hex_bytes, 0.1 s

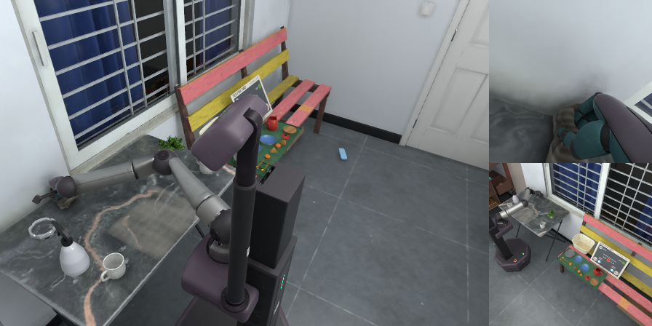R -697 1014 1003, -19 96 22, -64 -28 71, 0, tips 26 44 121, 18 61 125, 4 46 125, -12 47 122, -27 49 109. Base. Camera 1771, 4 62 79, 100 -7 0

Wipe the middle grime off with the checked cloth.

7D07C26FA800800800FFF800800800800800800800800800800800800800800800800800800
